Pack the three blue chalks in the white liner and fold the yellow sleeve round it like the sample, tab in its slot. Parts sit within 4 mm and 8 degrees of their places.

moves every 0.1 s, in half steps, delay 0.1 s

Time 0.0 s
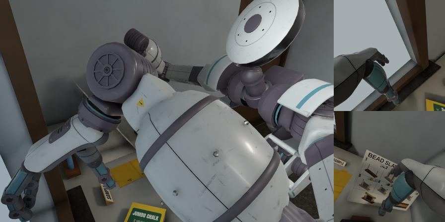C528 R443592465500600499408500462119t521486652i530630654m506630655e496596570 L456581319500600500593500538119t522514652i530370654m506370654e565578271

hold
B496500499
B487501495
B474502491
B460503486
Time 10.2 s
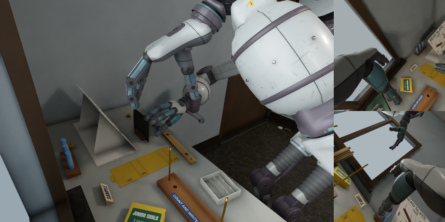C528 R490607421427548452486420442119t521486652i530630654m506630654e567604573 L500548361500600500597500523119t522514652i530370654m506370654e592567310

R500500500
hold
R499510498506502488500
R494522499511506475500
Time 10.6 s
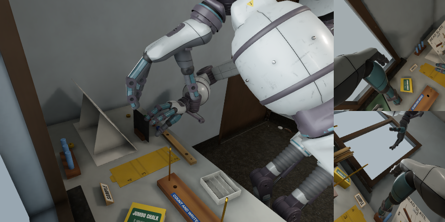C528 R490607421427548452486420441119t521486652i530630654m506630654e567604573 L500548361500600500597500523119t522514652i530370654m506370654e592567310

R490532500517508463500
R489544498521510455500
R487546499525510452500
R487548499526510451500e439410470
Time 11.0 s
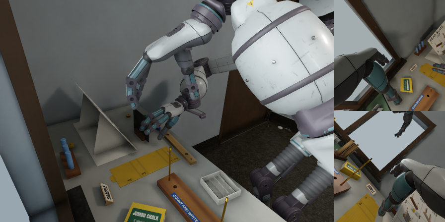C528 R489616421441572463462435434119t521486652i530630654m506630654e558591572 L500548361500600500597500523119t522514652i530370654m506370654e592567310

R487546499525510450500e441414464
R486544498525510450500
R488548497525510450500
R486548498523510451500
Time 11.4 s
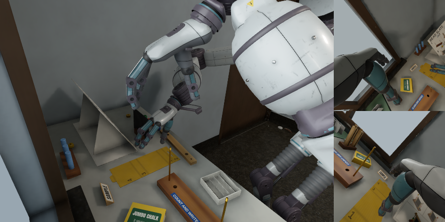C528 R487627422467593482440464428119t521486652i530630654m506630654e547575565 L500548361500600500597500523119t522514652i530370654m506370654e592567310

R489552498523510454500
R489554498519508459500e466472446
R493552498513506473500
R496544498
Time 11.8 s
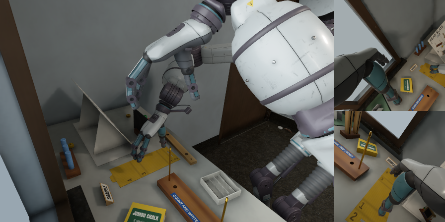C528 R486638422497600497429495429119t521486652i530630654m506630654e538567553 L500548360500600500597500523119t522514652i530370654m506370654e592567310

R501530502
R501512502500500500500
hold
hold
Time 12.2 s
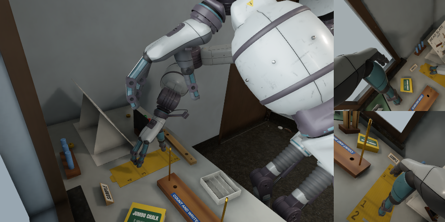C528 R486644422499600499429498430119t521486652i530630654m506630654e538569551 L500548361500600500597500523119t522514652i530370654m506370654e592567310

hold
R498512501
R498526504
R499532506
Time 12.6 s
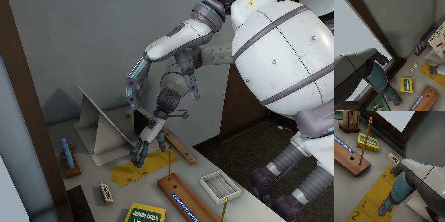C528 R486645422499600499429498430119t521486652i530630654m506630654e538569551 L500548360500600500597500523119t522514652i530370654m506370654e592567310

R498526504
R498520501
R500518500
R503512500
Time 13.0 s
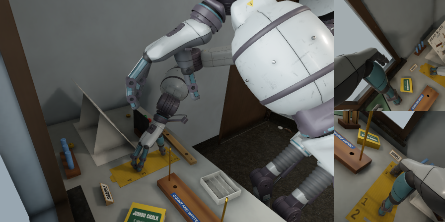C528 R485650423499600499429498430119t521486652i530630654m506630654e538572550 L500548361500600500597500523119t522514652i530370654m506370654e592567310

R501510502
hold
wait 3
R500510500
R498510497502506499500t501500500e497500492
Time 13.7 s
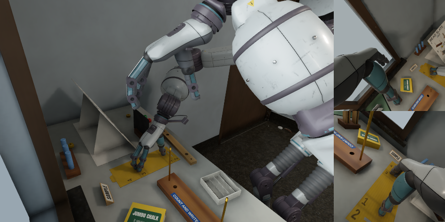C528 R485650423498600498429497430119t521486652i530630654m506630654e538573551 L500548361500600500597500523119t522514652i530370654m506370654e592567310

R495510494502512499500e495504486
R492510489500522497500e494514478
R488510484500530497500m500501501e492518471
R486510481502534499500t502502501e490518463
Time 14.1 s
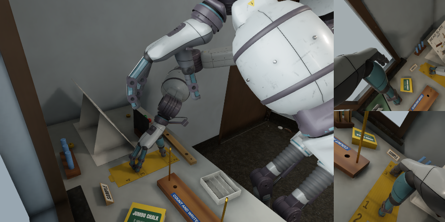C528 R484650421498600498422497438119t521485651i530630654m506630654e538574548 L500548361500600500597500523119t522514652i530370654m506370654e592567310

R486510481502534499500m499501501
R488510487502528499500
R493512490502518499500
R496510498503510498500t502502501m498500501
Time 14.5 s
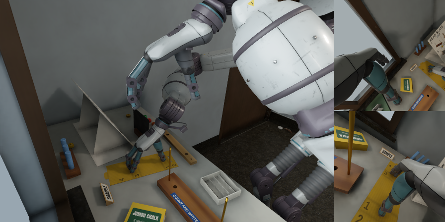C528 R482650417497600498411497455119t521486652i530630654m507631655e536577542 L500548360500600500597500523119t522514652i530370654m506370654e593567310

R498508501
R500496503500502497500m498500500
R500482503500500497500
R500468503500498497500
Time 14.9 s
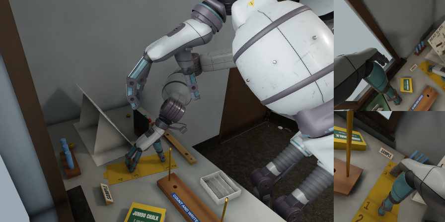C528 R482650417498600499410498457119t522487652i530630654m505631655e536577541 L500548360500600500597500523119t522514652i530370654m506370654e593567310

R502462503500496500500t499499500e496474508
R502476503m501500500
hold
Rt499499500
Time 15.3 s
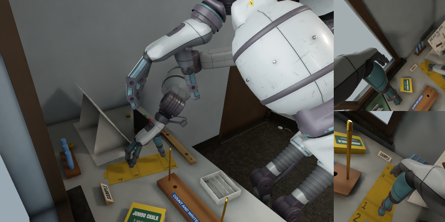C528 R482644418498600499410497456119t522487652i530630654m505631655e535574542 L500548361500600500597500523119t522514652i530370654m506370654e592567310

hold
R500500500
hold
hold
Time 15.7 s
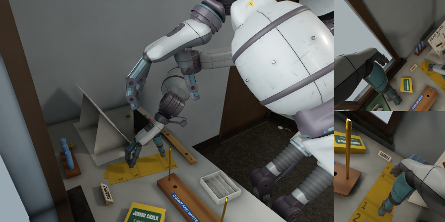C528 R482644418498600499410498456119t521486652i530630654m506631655e535574542 L500548361500600500597500523119t522514652i530370654m506370654e592567310

hold
R500514500
R500526500 L500500500
R500530500
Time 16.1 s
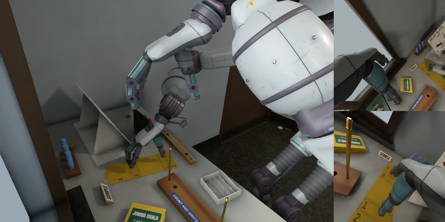C528 R482645418498600499410498456119t521486652i530630654m506631655e535574542 L500548361500600500597500523119t522514652i530370654m506370654e592567310

R500524500
R500522500
R500520500
hold
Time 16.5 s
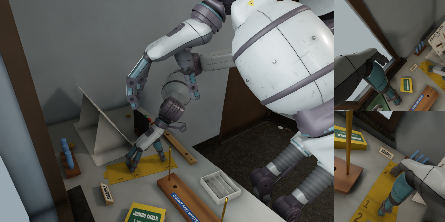C528 R482650418498600499410497456119t521486652i530630654m506630655e536577541 L500548361500600500597500523119t522514652i530370654m506370654e593567310

R501510502
R500510500500504497500t500501500
R500510500500508497500
R500510500500510497500
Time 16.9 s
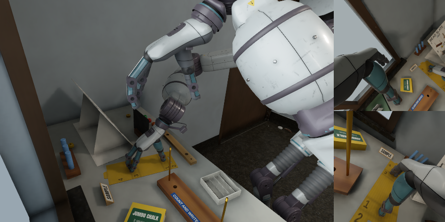C528 R482650418497600498410497457119t520486651i530630654m506631654e536578541 L500548361500600500597500523119t522514652i530370654m506370654e593567310

R500508500500512497500t502501501m499499500
R498508501500514497500
R498508501502512499500t503501501m498498500e495500489
hold
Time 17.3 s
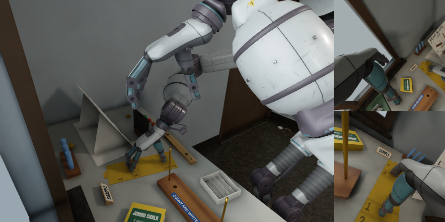C528 R482650417497600498407497464119t520485651i530630654m507631654e536579540 L500548360500600500597500523119t522514652i530370654m506370654e593567310

Rt504502501
R501508502500502497500m498498501
hold
Rt504502501m498497501
hold
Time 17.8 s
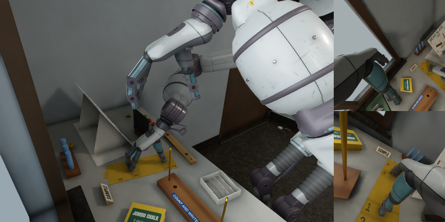C528 R482650417498600499406497465119t521486652i530630654m506632654e535578539 L500548361500600500597500523119t522514652i530370654m506370654e592567310

Rm499496501
R498508504
R496508508m499496501
R493508510502504499500m499496501
R492510513502506499500m499496501
hold
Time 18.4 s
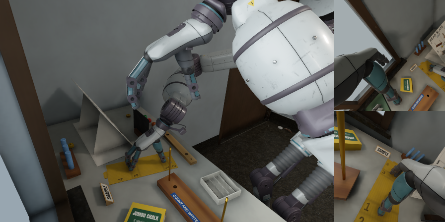C528 R481650418497600499406497466119t524486652i530630654m506630654e536578540 L500548360500600500597500523119t522514652i530370654m506370654e592567310

R496510505500502497500t499502500
Rt498502500
R498510504t497503500
hold
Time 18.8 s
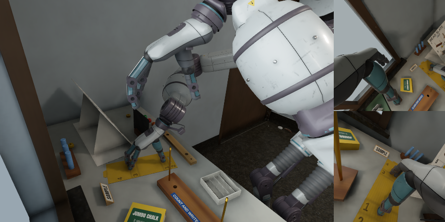C528 R481650419497600499406497467119t524486652i530630654m506630654e536578540 L500548361500600500597500523119t522514652i530370654m506370654e592567310

Rt497502500
hold
Rt497502500
Rt498503500m499498501
Rt498503500
Rt499504501
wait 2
Rm498498501
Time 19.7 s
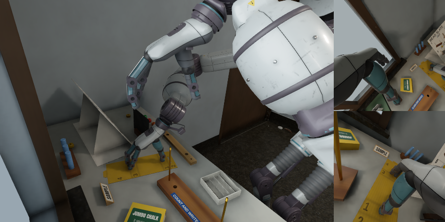C528 R481650419497600499406497467119t521488652i530630654m506630654e536578540 L500548361500600500597500523119t522514652i530370654m506370654e592567310

hold
Rt500503500
hold
R498504501
R497490500502500499500
R494476495504492499500t501502501
R487464489506482501500t500497501m501500500
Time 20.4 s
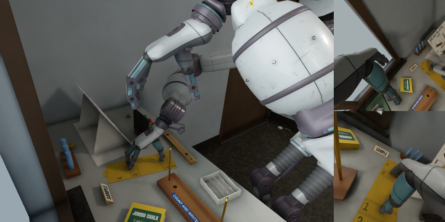C528 R480649419497600500406497466118t521491652i530630654m504628655e536578540 L500548361500600500597500523119t522514652i530370654m506370654e592567310

R485464486508474501500t500495500m501502499e487464489
R482468486510472503500e487462489
R482470486510472503500m501502499
R483474487508474501500
